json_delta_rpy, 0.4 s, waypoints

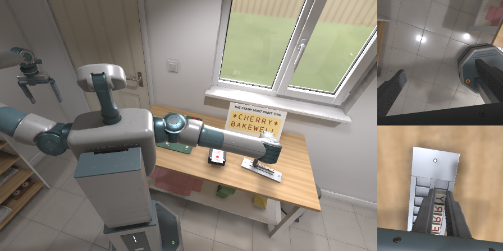R 160 -817 36, 0 0 -100, 79 -61 0, 18. L 474 439 457, 0 0 -100, 0 -100 0, 128. Base. Camera -543 -174 1112, 72 -16 -67, -18 -98 4

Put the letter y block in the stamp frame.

{"right": {"position": {"x": 0.6, "y": 0.3, "z": -1.2}, "rotation": {"roll": 0.0, "pitch": 0.1, "yaw": 0.0}, "grip": 0.26}, "left": {"position": {"x": 0.2, "y": 0.2, "z": 0.0}, "rotation": {"roll": -0.1, "pitch": 0.0, "yaw": 0.0}}}
